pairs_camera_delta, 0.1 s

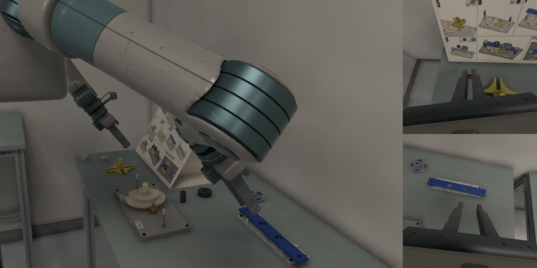R 111 166 924, 47 72 51, 47 28 -84, 38. L -308 38 1583, 45 67 58, 59 26 -76, 11. Base. Camera 592, 4 -95 -30

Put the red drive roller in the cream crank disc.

R: position x=+0 y=+0 z=+0 | L: position x=+15 y=+11 z=-65 rotation rx=-0.5 ry=+11.0 rz=+3.4 grip=-11 | base forward=+0 left=+0 turn_left=+0.0
